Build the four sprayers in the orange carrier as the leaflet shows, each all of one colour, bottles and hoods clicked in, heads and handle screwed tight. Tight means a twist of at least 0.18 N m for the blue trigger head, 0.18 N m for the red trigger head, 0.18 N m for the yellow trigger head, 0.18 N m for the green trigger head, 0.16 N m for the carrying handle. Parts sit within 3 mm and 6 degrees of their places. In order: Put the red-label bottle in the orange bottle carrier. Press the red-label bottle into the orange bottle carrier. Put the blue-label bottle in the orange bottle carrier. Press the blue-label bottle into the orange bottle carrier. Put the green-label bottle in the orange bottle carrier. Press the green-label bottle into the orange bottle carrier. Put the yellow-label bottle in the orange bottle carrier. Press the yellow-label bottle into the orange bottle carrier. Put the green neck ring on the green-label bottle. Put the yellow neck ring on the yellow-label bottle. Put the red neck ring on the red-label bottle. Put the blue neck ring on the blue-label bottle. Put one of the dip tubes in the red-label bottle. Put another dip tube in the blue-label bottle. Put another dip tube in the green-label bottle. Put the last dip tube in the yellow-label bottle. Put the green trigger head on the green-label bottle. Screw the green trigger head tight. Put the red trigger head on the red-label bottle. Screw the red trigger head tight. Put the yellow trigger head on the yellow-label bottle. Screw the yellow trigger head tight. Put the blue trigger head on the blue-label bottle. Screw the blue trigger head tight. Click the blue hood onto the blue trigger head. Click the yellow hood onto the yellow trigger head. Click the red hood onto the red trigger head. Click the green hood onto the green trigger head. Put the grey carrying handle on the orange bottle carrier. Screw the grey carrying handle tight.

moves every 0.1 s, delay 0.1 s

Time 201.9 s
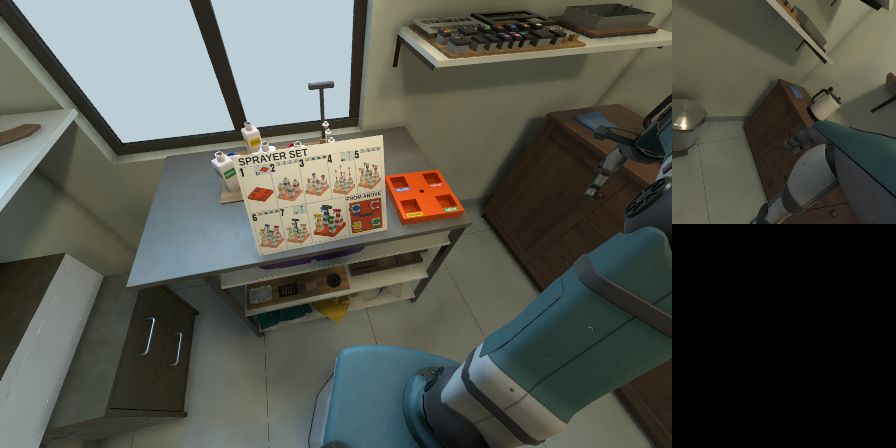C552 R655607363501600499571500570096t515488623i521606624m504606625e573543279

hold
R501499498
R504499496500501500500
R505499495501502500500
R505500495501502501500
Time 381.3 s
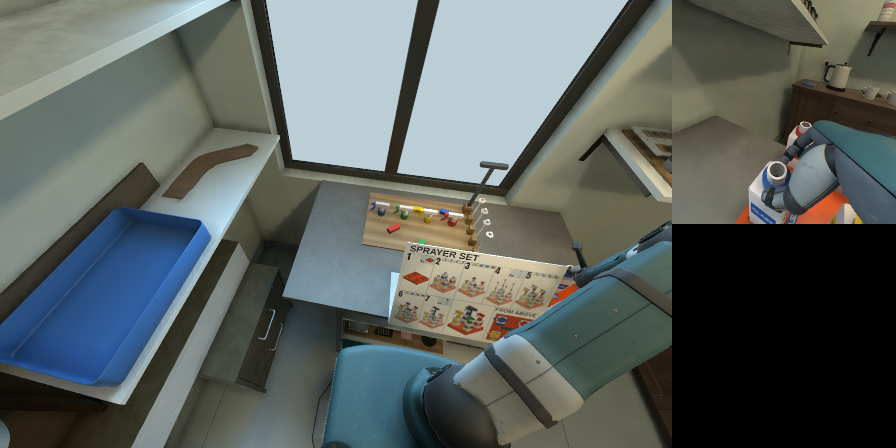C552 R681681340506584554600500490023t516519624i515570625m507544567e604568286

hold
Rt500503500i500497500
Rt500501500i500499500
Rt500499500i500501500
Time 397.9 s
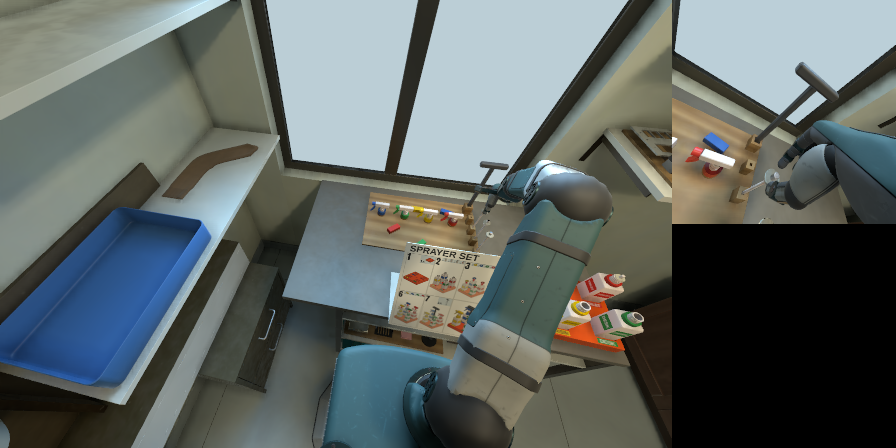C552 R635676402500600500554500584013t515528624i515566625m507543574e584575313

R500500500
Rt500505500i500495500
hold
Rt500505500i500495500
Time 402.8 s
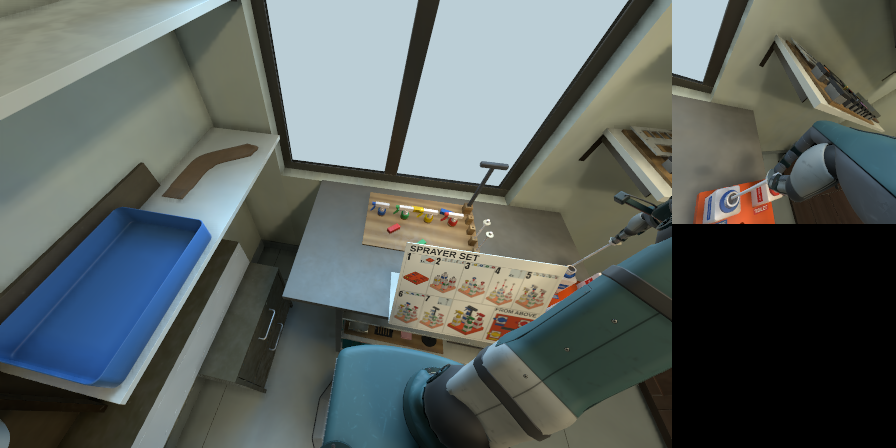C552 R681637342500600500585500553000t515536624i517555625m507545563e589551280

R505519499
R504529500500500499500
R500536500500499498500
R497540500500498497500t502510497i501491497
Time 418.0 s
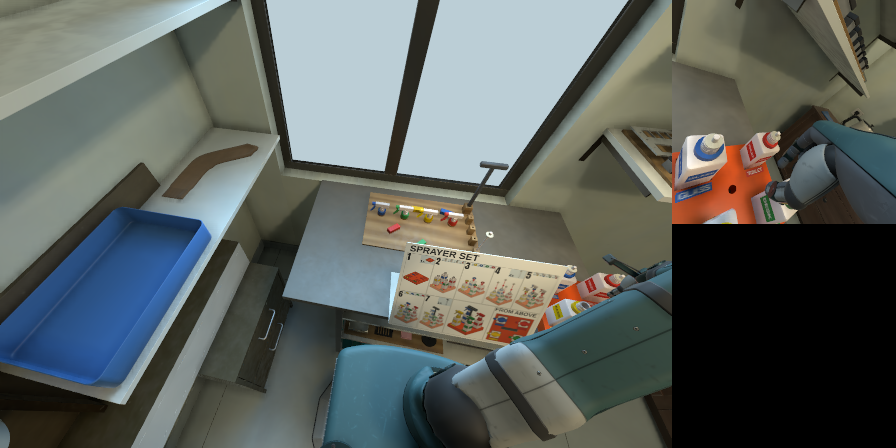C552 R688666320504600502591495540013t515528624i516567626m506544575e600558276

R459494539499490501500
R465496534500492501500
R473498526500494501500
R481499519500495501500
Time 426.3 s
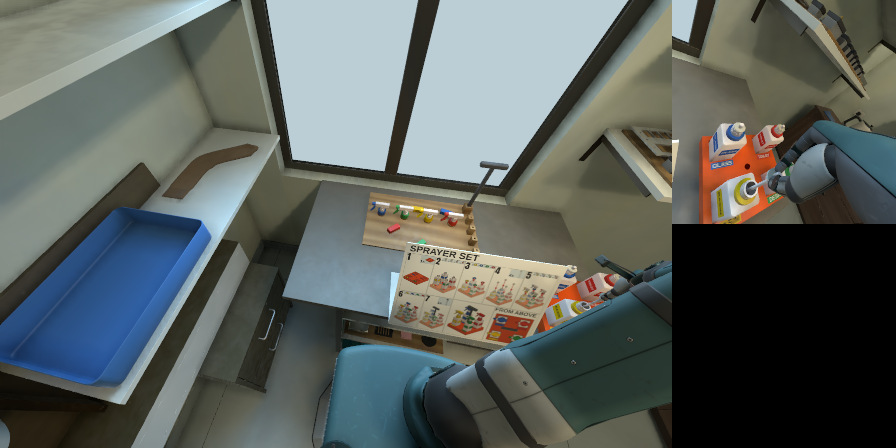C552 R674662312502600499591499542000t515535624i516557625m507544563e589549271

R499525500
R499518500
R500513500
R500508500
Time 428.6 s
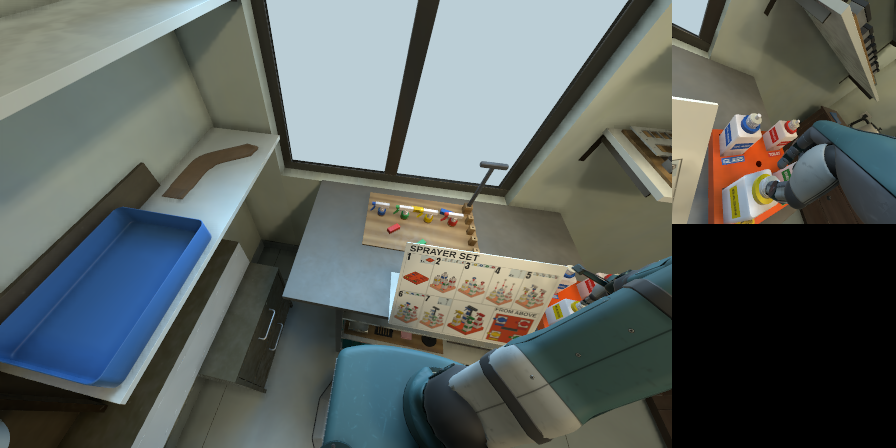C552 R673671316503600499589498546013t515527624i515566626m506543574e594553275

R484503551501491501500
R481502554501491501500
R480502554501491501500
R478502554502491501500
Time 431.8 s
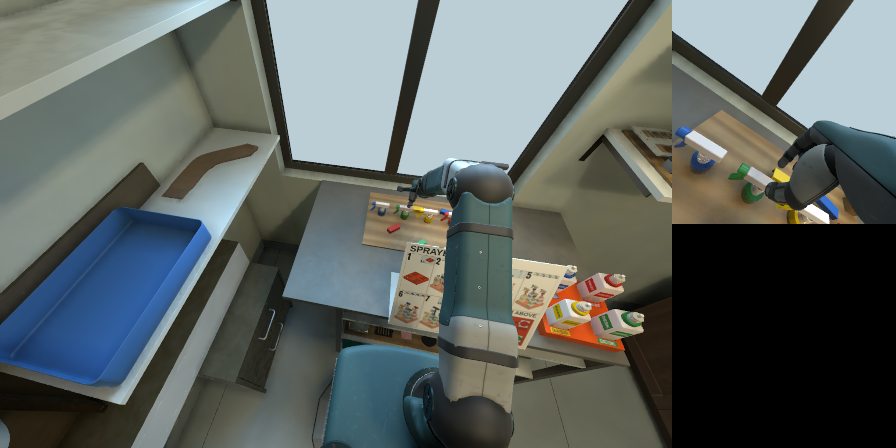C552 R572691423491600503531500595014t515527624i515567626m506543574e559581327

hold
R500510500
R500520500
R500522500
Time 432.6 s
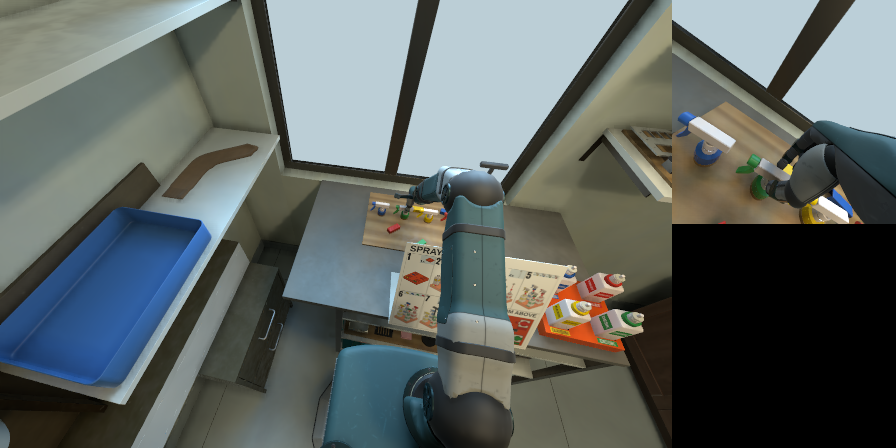C552 R572699424491600503531500595009t515530624i515563626m506543574e559587330

Rt500504500i501494500
Rt500500499i500497499
Rt500504499i500494498m500500499
Rt501509497i502491496m500500497
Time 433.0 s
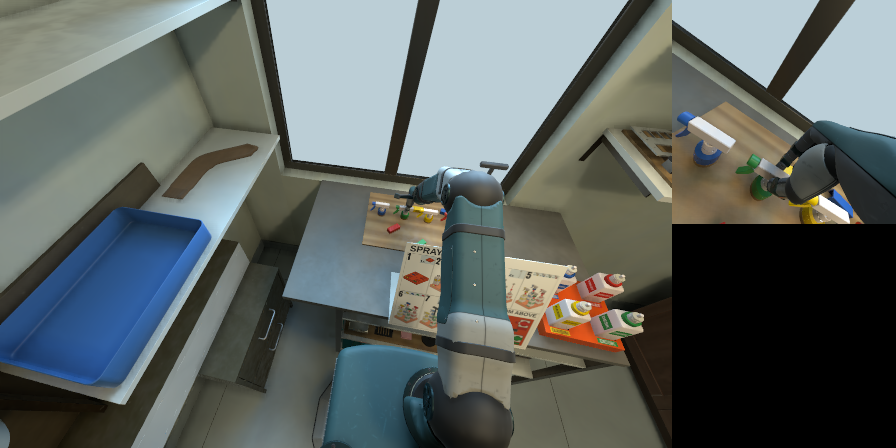C552 R572699424491600503531500595004t515532625i516558626m506543574e560587330

R500500499500499499500t501512497i502490496
R499501500499492495500t501511497m500500497
R498501500498485489500m500500497
R497501500498480486500i501490497m500500497
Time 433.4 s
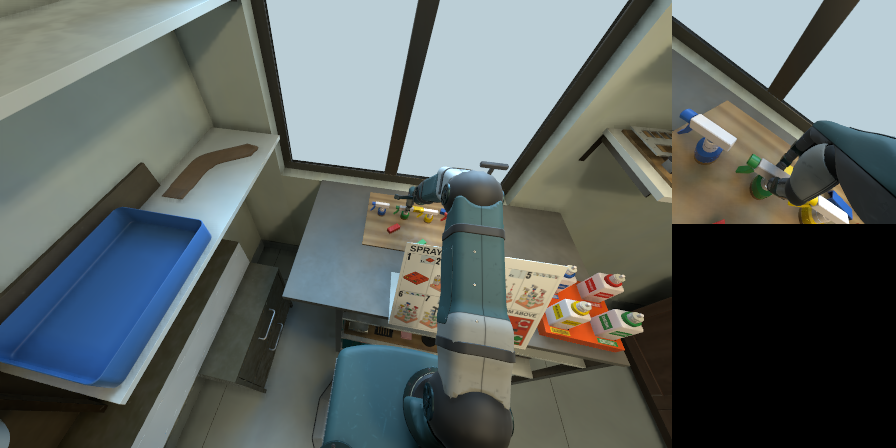C552 R572699424494600502527500596003t515533624i516557625m506544571e559587330

R497501500498477483500m500500497
R497501500499476482500
R496501499501476482500m500500497
R496502498503476481500
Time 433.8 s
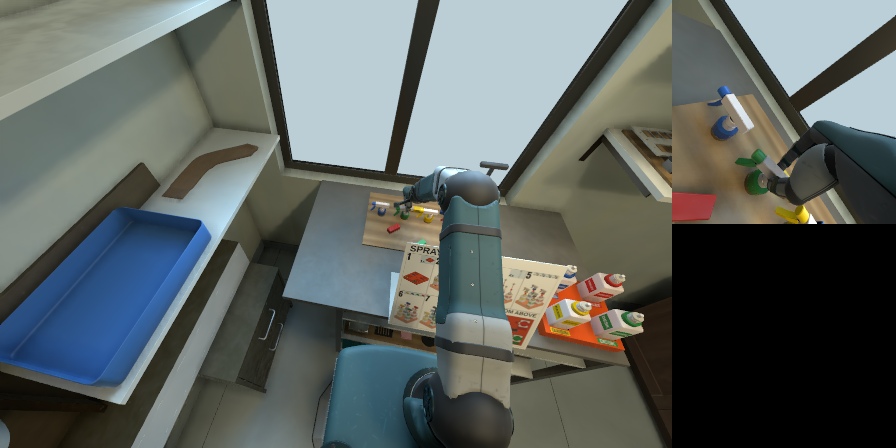C552 R572700424517599501495499600003t516533624i516557626m506544568e558587330

R496502497505477480500m500500497
R497502497507478480500
R498503497508480480500
R498503497509483482500m500501498
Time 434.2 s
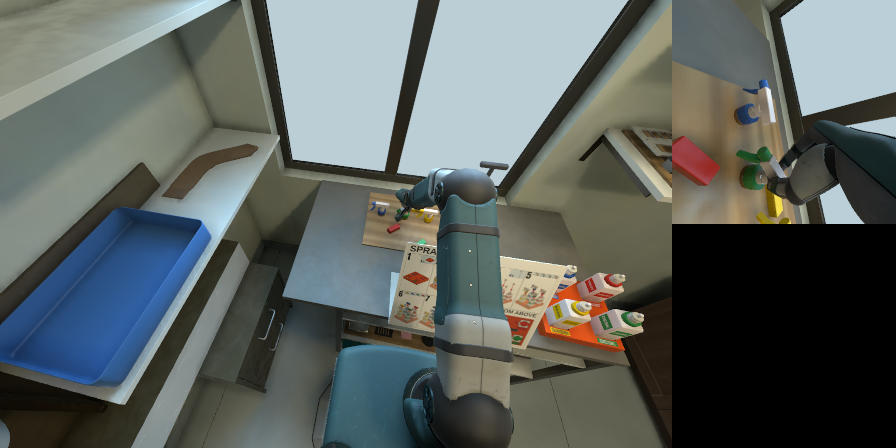C552 R571700423541590518462499592003t516533624i516557626m506544564e556586330

R498502497508487485500t500508498i501492497m500501499
R499501498505493491500t500503499i500498499
Rt500499500i500502500m500499501
R501501500501500499500t500497500i499503500
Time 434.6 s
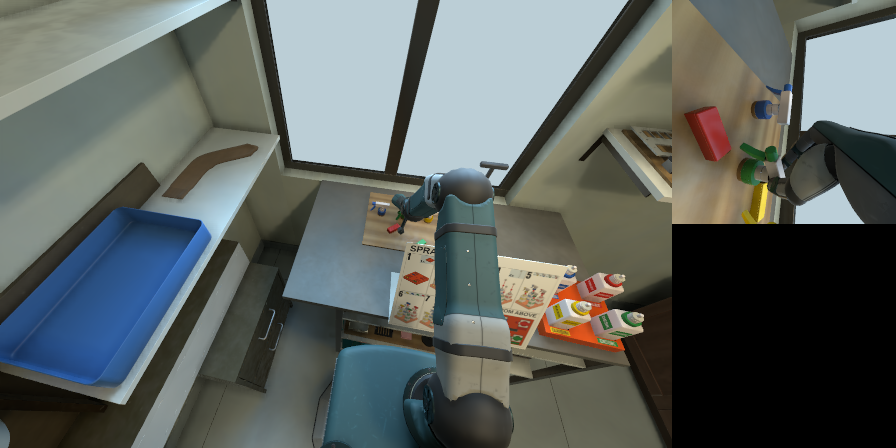C552 R571700423554577535445500583004t515533624i516557625m506545563e555586330

Rt500495500i499505500
R500500500500500500500t500494500i499508500m500498503
Rt500498500i499506500m500499507
Ri500502500
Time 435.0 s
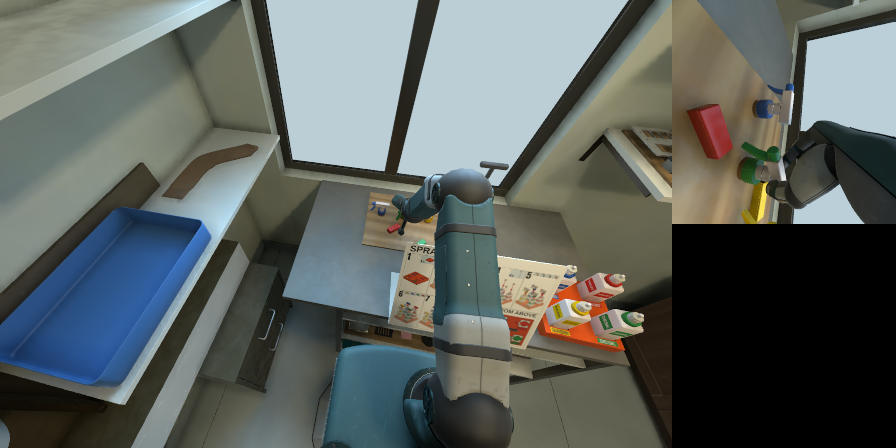C552 R571700423554576536444500583011t515528624i515563626m506543565e555586330

hold
Rm500500502
Rm500500502
Rm500500502
Rm500500502
Rm500501502
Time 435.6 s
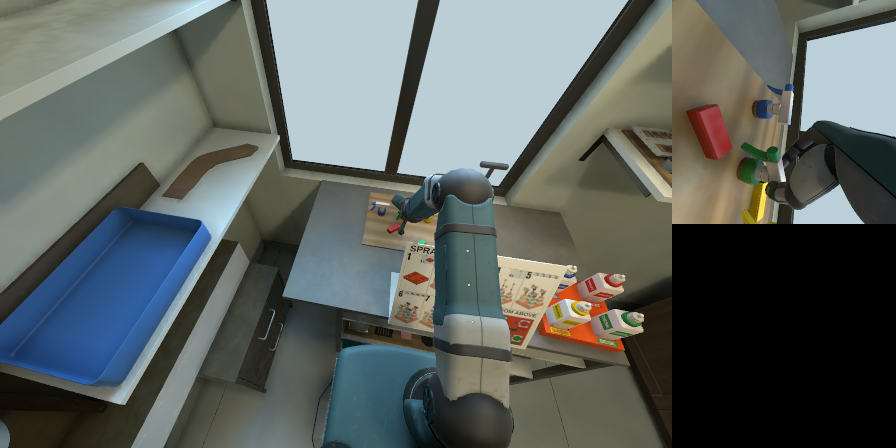C552 R571700423554576536444500583012t515528624i515566626m507542572e555586330

R500499500498502503500
R501498500497504505500t500504500i500494500
R501498500498503504500
R500500500t500504500i501494500
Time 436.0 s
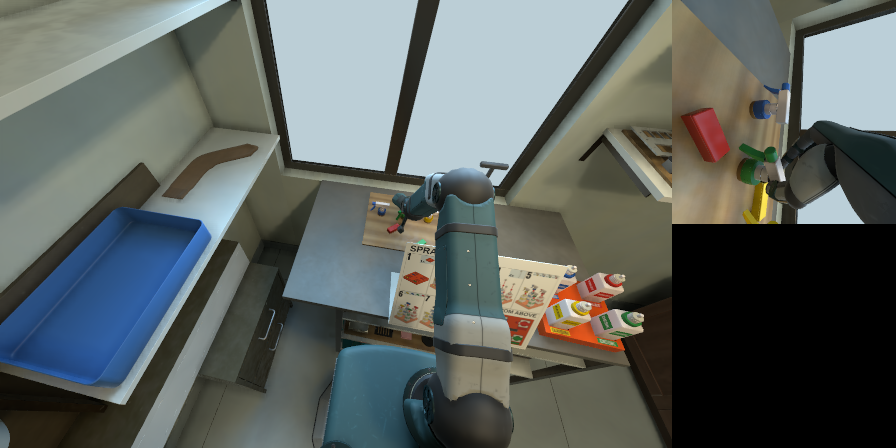C552 R571700423552579532447500585009t515530624i515562626m507543574e555586330

Rt500504500i501494500
Ri501494500
Rt500501500i500496499
Rt501507498i501491497m500500498
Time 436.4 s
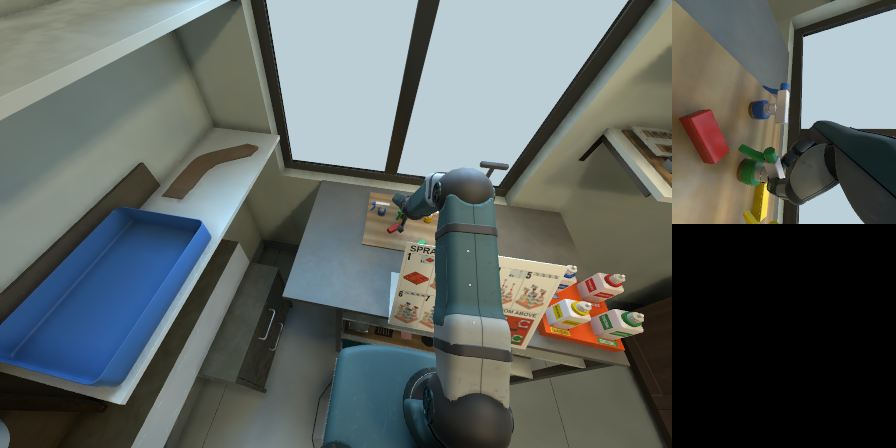C552 R571700423551580532448499585004t515532625i516558627m507543574e555586330

Rt501513495i502486494m500500497
Rt502516495i503485494m500500497
Rt502517495i503484494m500500497
Rm500500497
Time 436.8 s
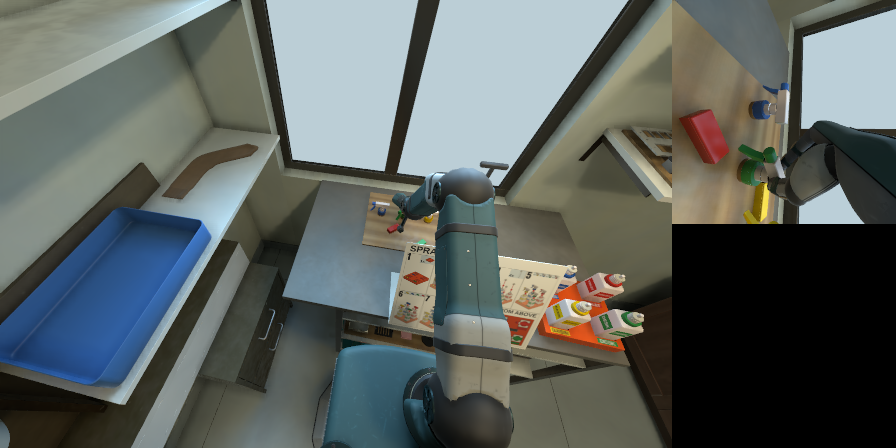C552 R571700423551580532448499585002t515533624i516557626m507544571e555586330

Rt501516495m500500497
Rt501515495m500500497
R500498500
R500487499m500500497
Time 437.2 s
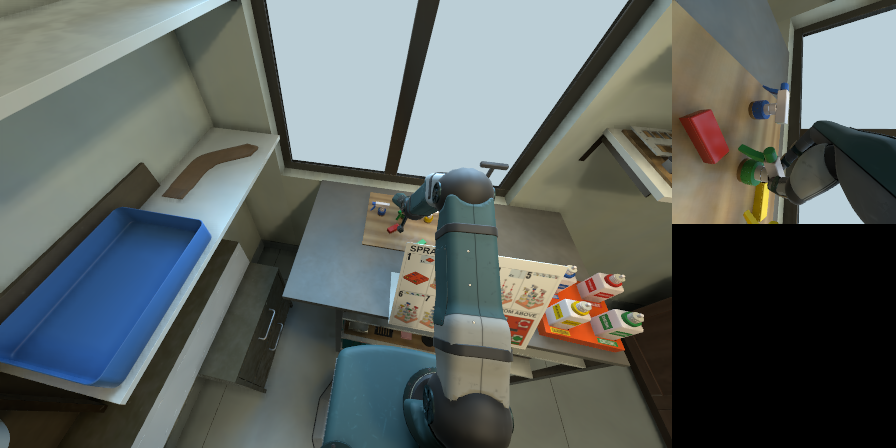C552 R571700423551580532448499585002t515534624i516557626m507544567e555586330

R500474498
R500459493m500500497
R499450488499500500500
R499445486
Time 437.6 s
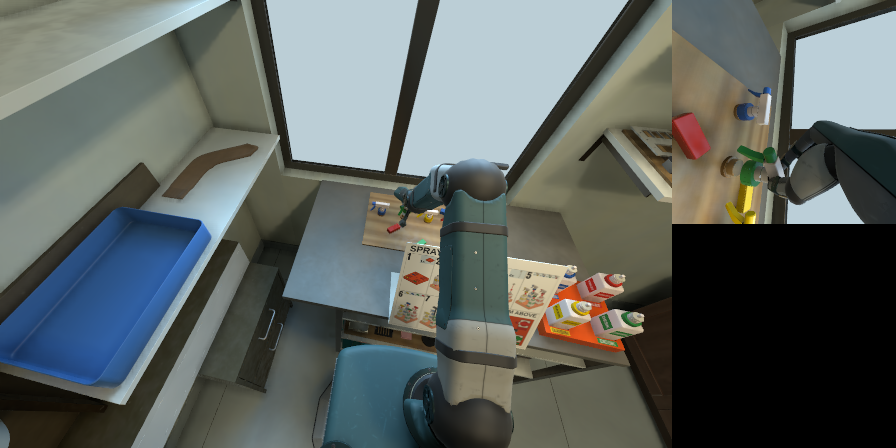C552 R570687421551579532448499585002t515534624i517557626m507544564e554578326

R499445485t502515495m500501499
R500445484
R500445482
R500446480
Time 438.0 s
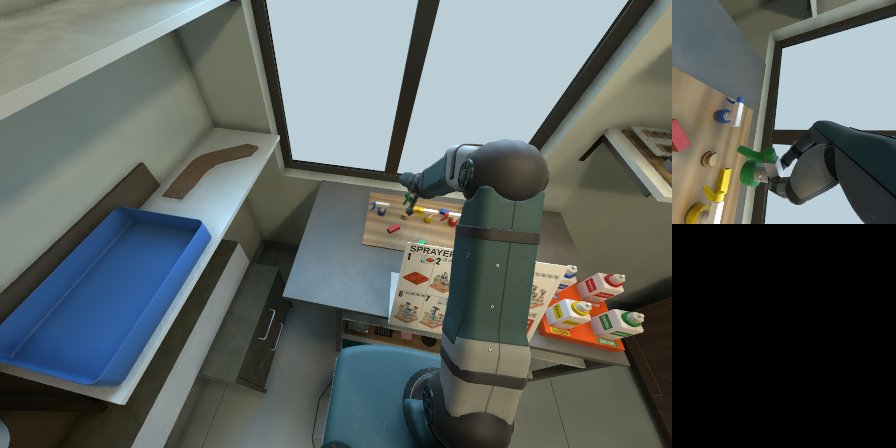C552 R570664415552580532448500585003t515534624i517557626m507545563e553561314

R499448478
R499458476
R499469475
R500483480
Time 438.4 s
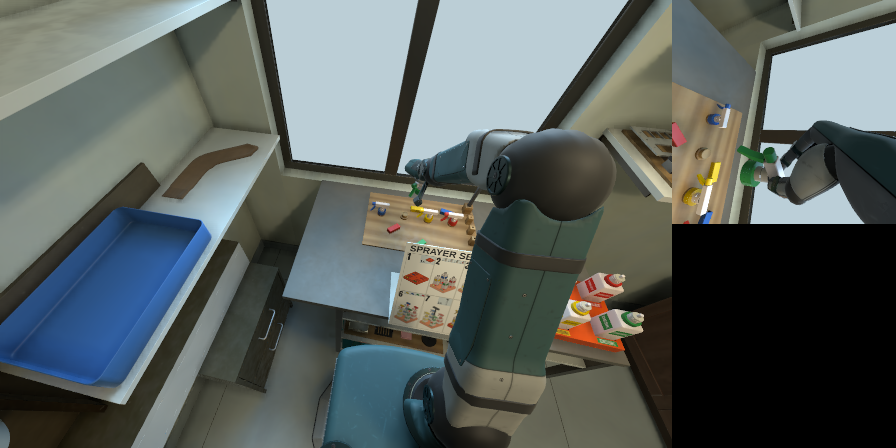C552 R569645405552579532448500585003t515534624i517557626m507545563e551548298

R500491484
R499490480
R498482472500501500500
R498468468
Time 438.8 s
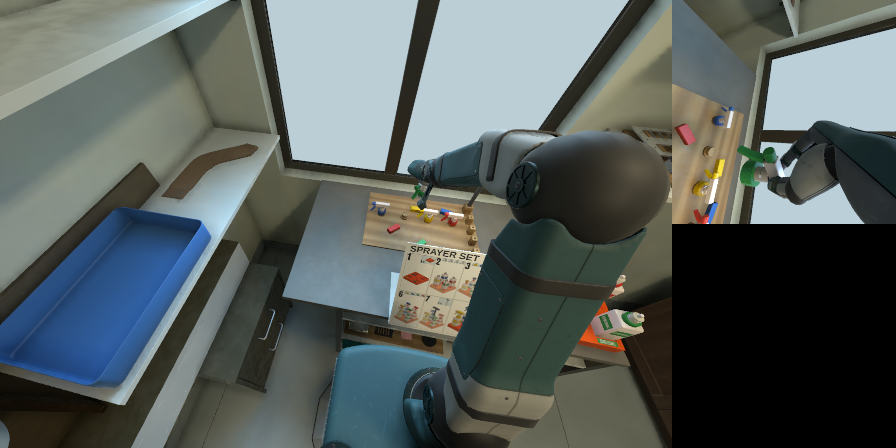C553 R568639396552580532448500585003t515534624i517557626m507545563e550542288

R498458469
R498453473
R499455476
R500464482
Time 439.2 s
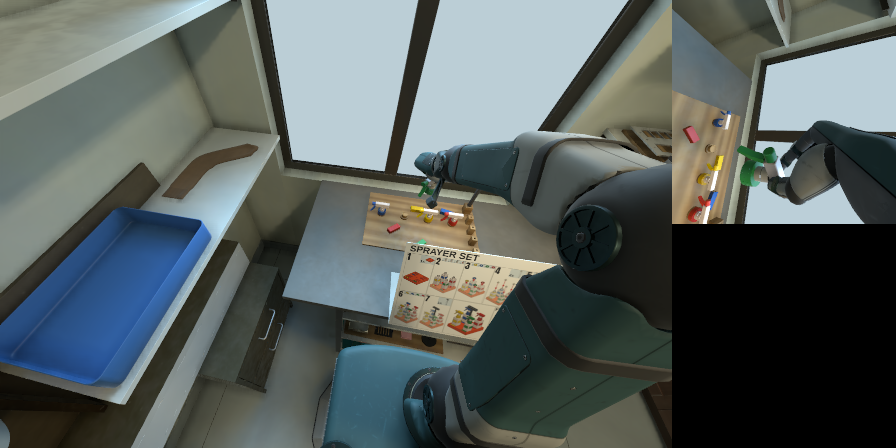C552 R567622384552579532448499586003t515534624i517557626m507545563e547536270

R500476488
R500488495
hold
hold
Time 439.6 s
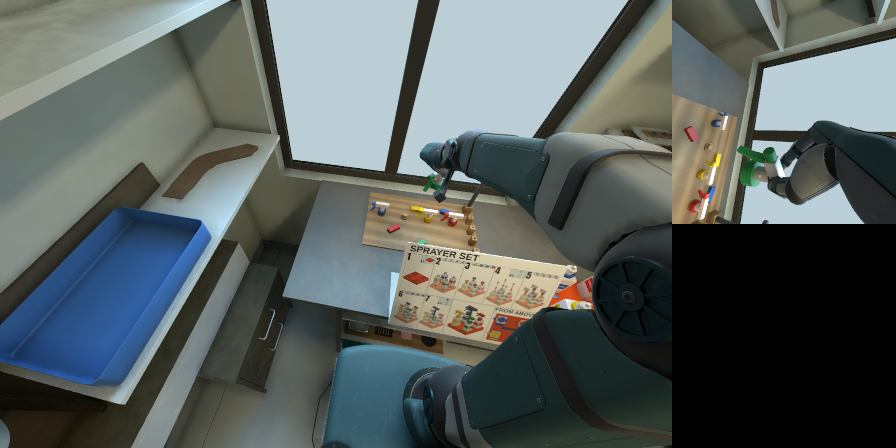C552 R567613380552579531448500586003t515534624i517557626m507545563e546534260

hold
Rt503515495
R501501500
R501505500e500505500
R500512500e500513500
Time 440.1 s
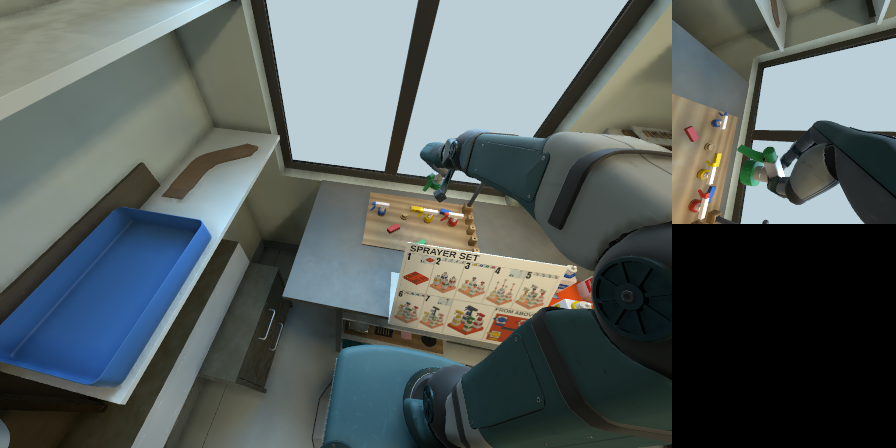C552 R567614380552580531448500586003t516534624i517557626m507545563e546534260

R500518500e500519500
R500517500e500519500
R500511500e500512500
hold
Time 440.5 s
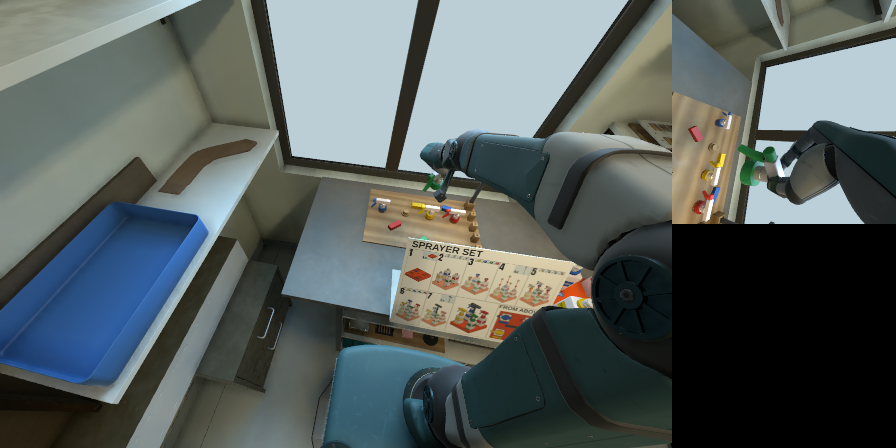C552 R567614380552580531449500586003t516534624i517557626m507545563e546534260

hold
hold
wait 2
B500500502
B499500506
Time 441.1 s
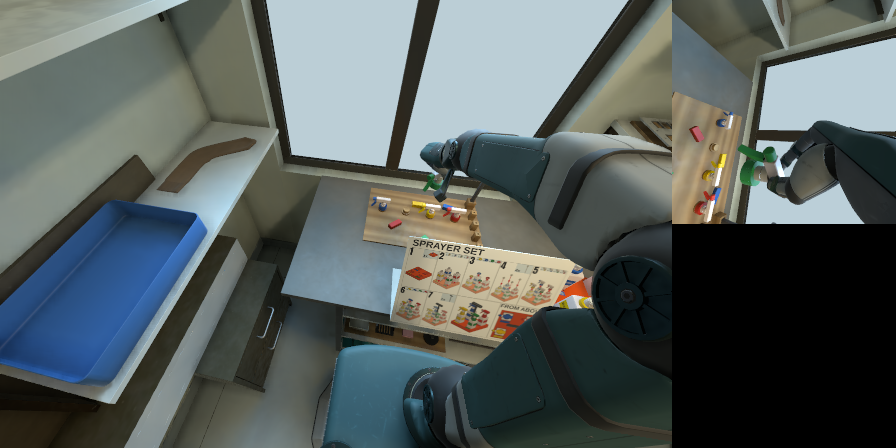C552 R567614380552580531448500586003t516534624i517557626m507545563e546534260

B497500514
B495500522
B494500530
R499500500 B493500537
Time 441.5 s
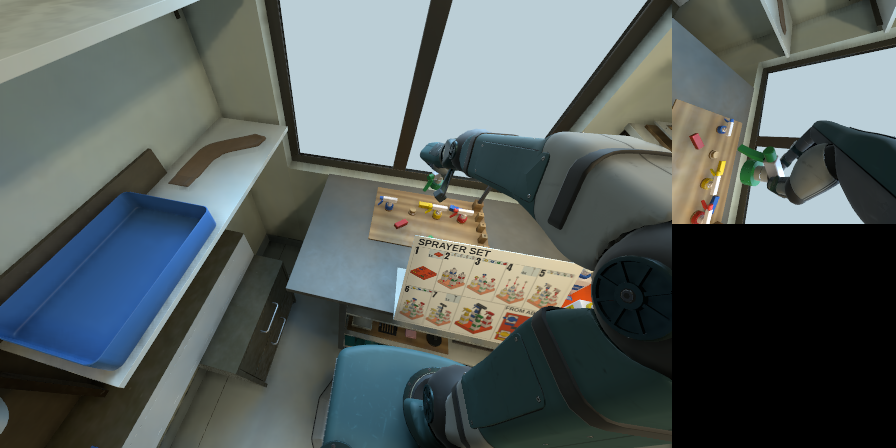C552 R567614380552580531448500586003t516534624i517557626m507545563e546534260

B491500543
B490500550
B489499556
B488499562
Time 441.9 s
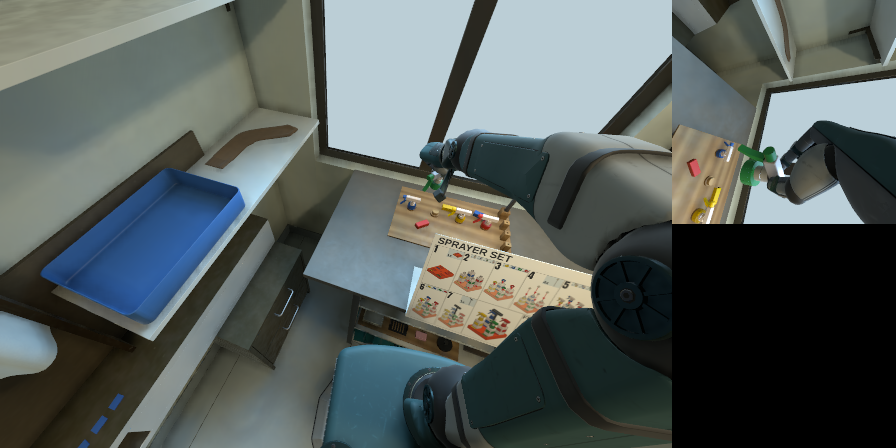C552 R567614380552580531448500586003t516534624i517557626m507545563e547534261

R499500500 B486499566
B485499570
R499499499500500500500 B485499575
B484499579
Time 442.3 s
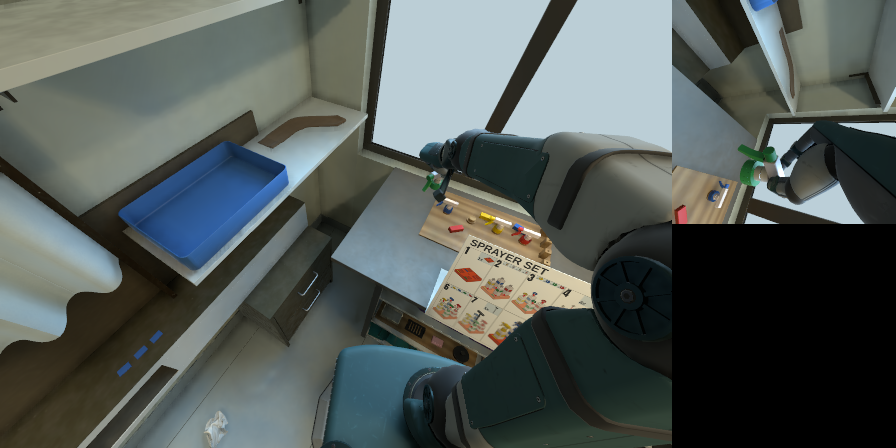C552 R566614380552580531448500586003t516534624i517557626m507545563e547534261

B484499582
R500500500 B483499584
B483498586
B482498587
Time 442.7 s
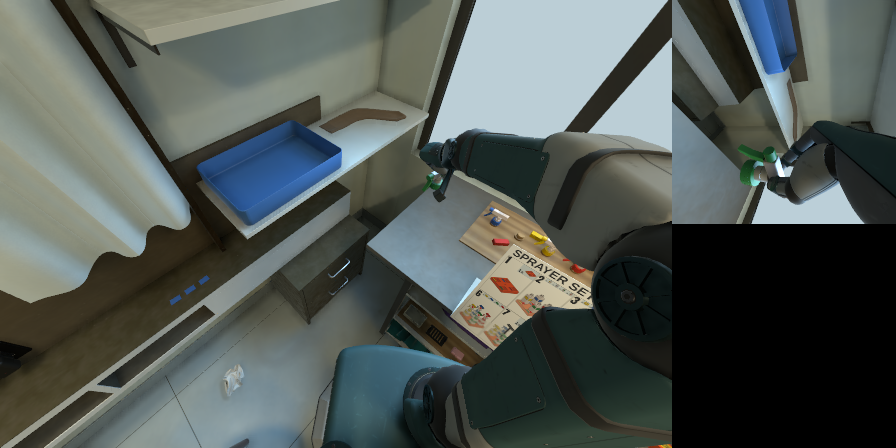C552 R566614380552580531448500586003t516534624i517557626m507545563e547534261

B482498586
B482498585
B483498584
B484498582
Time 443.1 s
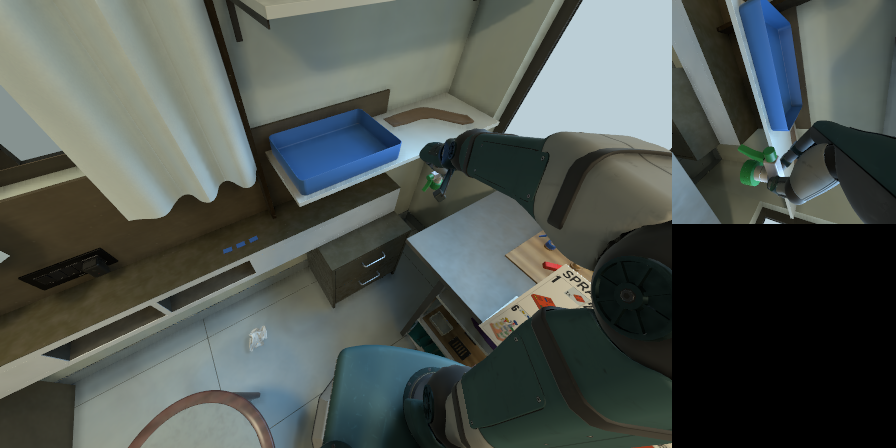C552 R566614380552580531448500586003t516534624i517557626m507545563e547534261

B484498580
B484499578
B485499574
B486499570
